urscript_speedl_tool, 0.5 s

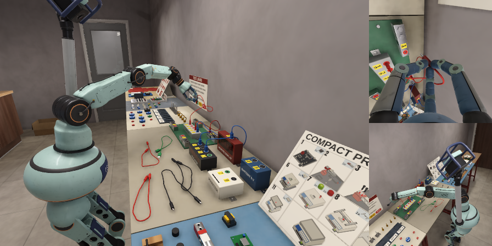R 78 294 1386, 68 73 -3, 71 -67 -21, 6, tips 0 -14 147, 9 4 146, -8 3 145. Base. Camera 499, 0 33 94, 100 1 0

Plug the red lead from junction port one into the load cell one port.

speedl(in_tool([-0.103, -0.076, 0.148, -0.06, -0.24, -0.10]), a=5)
rq_move(255)
set_thumb([0.000, 0.000, 0.000])
set_index([0.000, 0.000, 0.000])
set_middle([0.000, 0.000, 0.000])
set_base([0.000, 0.000, 0.000])
